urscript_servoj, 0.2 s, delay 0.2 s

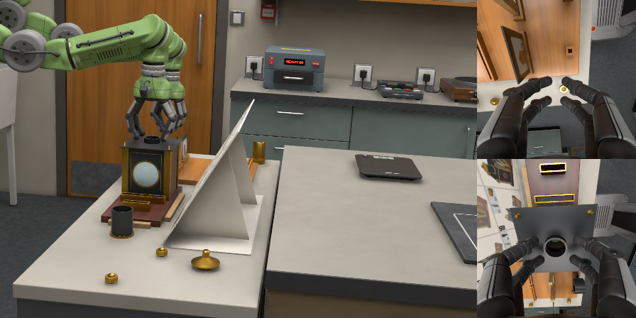R joints -14 -10 72 44 130 136 -35, 508 -86 173, 0 2 -100, -100 3 0, 54, tips 18 -35 147, 18 35 147, -18 30 146, -18 -29 147. L joints 15 -21 80 37 39 -117 16, 475 306 108, 0 0 -100, -99 13 0, 14, tips 18 15 146, 18 -15 146, -18 -15 147, -18 15 147. Torso joints 816. Base. Camera 863 -1707 543, -8 97 -25, 99 9 6
servoj([-0.2433, -0.1736, 1.2653, 0.7737, 2.2772, 2.3686, -0.6125]) # right
rq_move(146) # right
set_thumb([0.018, -0.035, 0.147]) # right
set_index([0.018, 0.035, 0.147]) # right
set_middle([-0.018, 0.030, 0.146]) # right
set_ring([-0.018, -0.029, 0.147]) # right
servoj([0.2702, -0.3728, 1.3911, 0.6453, 0.6887, -2.0466, 0.2875]) # left
rq_move(227) # left
set_thumb([0.018, 0.015, 0.146]) # left
set_index([0.018, -0.015, 0.146]) # left
set_middle([-0.018, -0.015, 0.147]) # left
set_ring([-0.018, 0.015, 0.147]) # left
set_torso([0.816])
set_base([0.000, 0.000, 0.0000])

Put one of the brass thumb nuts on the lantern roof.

servoj([-0.1376, -0.2747, 1.4515, 0.7509, 2.1887, 2.4904, -0.7960]) # right
rq_move(216) # right
set_thumb([0.018, -0.019, 0.147]) # right
set_index([0.018, 0.016, 0.147]) # right
set_middle([-0.018, 0.016, 0.146]) # right
set_ring([-0.018, -0.018, 0.147]) # right
servoj([0.3633, -0.3363, 1.2629, 0.6406, 0.6085, -1.9016, 0.2301]) # left
set_thumb([0.018, 0.016, 0.146]) # left
set_index([0.018, -0.014, 0.146]) # left
